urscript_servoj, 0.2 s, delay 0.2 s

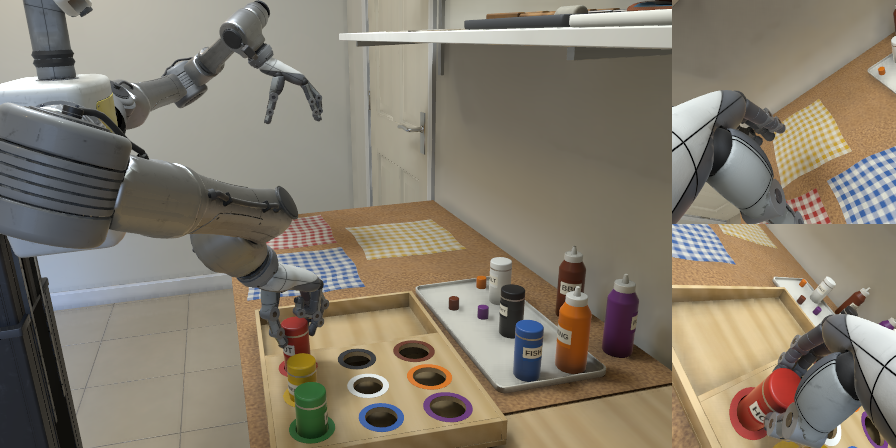R joints 31 97 -53 140 -135 36 -130, 389 -288 109, 4 3 -100, 89 45 6, 36, tips 14 24 134, 26 76 135, 7 76 135, -11 46 60. L joints 55 79 -19 120 -103 95 -131, 514 291 373, 0 0 -100, -100 0 0, 104, tips 9 10 133, 25 -112 135, 6 -113 135, -11 -113 131. Torso joints 732. Base. Camera 256 -1116 568, 23 92 -32, 97 -26 -4
servoj([0.5440, 1.6914, -0.9323, 2.4464, -2.3522, 0.6352, -2.2660]) # right
rq_move(166) # right
set_thumb([0.014, 0.024, 0.134]) # right
set_index([0.026, 0.076, 0.135]) # right
set_middle([0.007, 0.076, 0.135]) # right
set_ring([-0.011, 0.046, 0.060]) # right
servoj([0.9648, 1.3732, -0.3355, 2.1009, -1.7968, 1.6576, -2.2878]) # left
rq_move(0) # left
set_thumb([0.009, 0.010, 0.133]) # left
set_index([0.025, -0.112, 0.135]) # left
set_middle([0.006, -0.113, 0.135]) # left
set_ring([-0.011, -0.113, 0.131]) # left
set_torso([0.732])
set_base([0.000, 0.000, 0.0000])

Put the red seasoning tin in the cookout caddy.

servoj([0.5242, 1.6719, -0.9359, 2.4383, -2.3879, 0.6368, -2.2551]) # right
rq_move(202) # right
set_thumb([0.013, 0.045, 0.128]) # right
set_index([0.024, 0.066, 0.132]) # right
set_middle([0.007, 0.067, 0.132]) # right
set_ring([-0.011, 0.045, 0.061]) # right
set_base([0.000, 0.000, 0.0001])
